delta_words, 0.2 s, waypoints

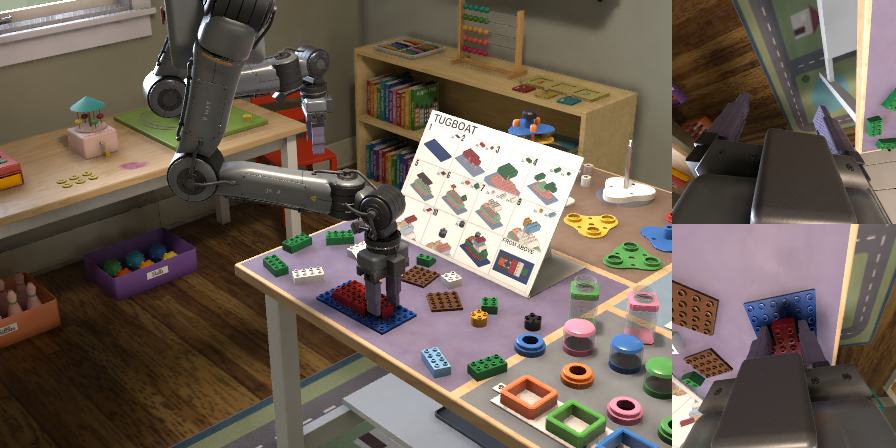R 61 919 1538, 0 100 0, -75 0 -66, 41. L -80 812 2152, 0 100 0, 17 0 -99, 94. Base. Camera 952, -2 44 90, 100 3 0

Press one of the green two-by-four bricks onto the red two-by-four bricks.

R right 17 up 18 near 19 cw 2 L right 0 B500500500
